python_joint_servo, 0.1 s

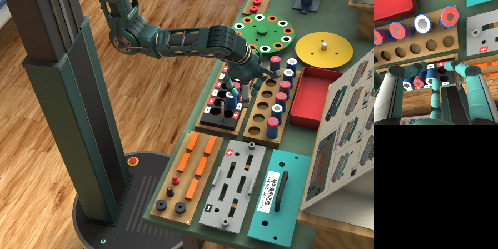R joints 10 -1 107 31 -80 131, 422 -2 105, 0 1 -100, -76 -65 -1, 41, tips 0 -29 152, 25 14 152, -25 15 152. Torso joints 803. Base. Camera 563 -1014 1114, -21 64 -74, 97 22 -8
arm.servo_j([0.174, -0.011, 1.864, 0.538, -1.392, 2.292])
arm.gripper.move(0.041)
arm.move_thumb(0.000, -0.029, 0.152)
arm.move_index(0.025, 0.014, 0.152)
arm.move_middle(-0.025, 0.015, 0.152)
torso.move(0.803)
base.move(0.000, 0.000, 0.000)

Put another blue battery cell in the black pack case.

arm.servo_j([0.246, 0.147, 1.666, 0.612, -1.458, 2.105])
arm.gripper.move(0.040)
